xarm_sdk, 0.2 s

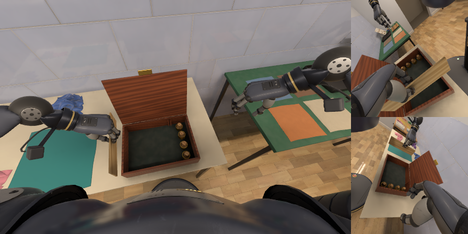R 376 -253 342, 0 0 -100, 22 98 0, 49, tips 15 15 125, 24 79 125, 7 79 125, -10 40 66, -22 39 59. L 302 245 263, 0 0 -100, -20 98 0, 0, tips 15 -39 124, 23 -54 125, 6 -53 125, -10 -43 56, -22 -42 51. Base. Head 0 57. Camera 119 0 707, 54 0 -84, 0 -100 0
right.set_servo_cartesian([375.6, -252.9, 342.2, 179.9, 0.1, 167.6])
right.set_gripper_position(435)
right.move_thumb(14.6, 14.6, 124.7)
right.move_index(24.1, 79.0, 125.5)
right.move_middle(6.8, 78.5, 125.2)
right.move_ring(-9.9, 40.0, 65.9)
right.move_little(-21.7, 38.8, 59.1)
left.set_servo_cartesian([302.3, 244.9, 263.3, 180.0, -0.1, -168.5])
left.set_gripper_position(0)
left.move_thumb(15.3, -38.9, 123.6)
left.move_index(22.9, -54.4, 125.3)
left.move_middle(6.4, -53.2, 125.0)
left.move_ring(-10.0, -43.3, 55.7)
left.move_little(-22.0, -41.6, 50.7)
base.move(0.0, 0.0, 0.0)
head.move(0.0, 57.2)

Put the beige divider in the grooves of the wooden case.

right.set_servo_cartesian([376.0, -252.8, 342.0, 179.9, 0.1, 167.6])
right.set_gripper_position(441)
right.move_index(24.1, 79.1, 125.5)
right.move_ring(-9.9, 40.0, 65.8)
right.move_little(-21.5, 38.8, 59.1)
left.set_servo_cartesian([315.7, 206.2, 251.3, 180.1, 0.0, -168.3])
left.move_thumb(17.1, -66.6, 109.9)
left.move_index(20.4, -39.4, 118.3)
left.move_middle(4.9, -38.1, 116.7)
left.move_ring(-10.3, -42.7, 56.0)
left.move_little(-21.6, -41.6, 51.0)
base.move(-0.1, 0.0, 0.0)
